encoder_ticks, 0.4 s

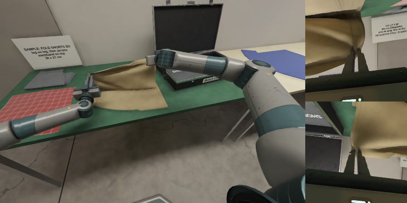R joints 87 40 -84 106 -154 70 -105, 828 -198 211, 91 1 -41, 0 100 0, 9. L joints 71 38 -92 99 -27 -64 104, 847 199 130, 100 0 7, 0 100 0, 10. Torso joints 593. Base. Head -14 43. Camera 137 -21 524, 71 -18 -69, -25 -97 0
3034,2505,1097,3253,298,2839,854,9,2855,2482,1000,3174,1736,1319,3235,10,593,0,0,2048,1884,2537

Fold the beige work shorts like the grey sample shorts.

3012,2546,1073,3389,308,2924,910,5,2855,2505,997,3246,1825,1286,3182,5,594,0,0,2048,1883,2537
